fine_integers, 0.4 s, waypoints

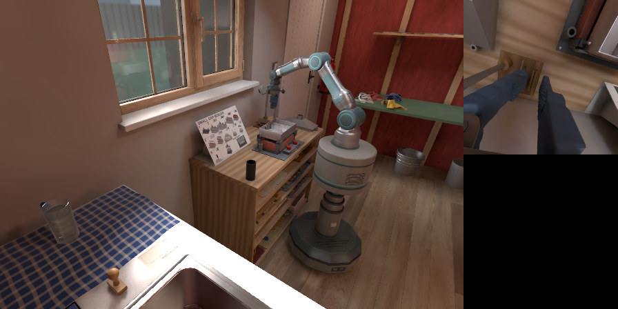R 553 361 204, -1 0 -100, -75 66 1, 25. Base. Camera -1338 847 822, 87 -7 -48, -8 -100 1
55346,36137,20410,12868,-28593,-105,2487,0,0,0

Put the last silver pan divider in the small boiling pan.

62555,36319,17037,12908,-28671,-47,2488,8,3,0
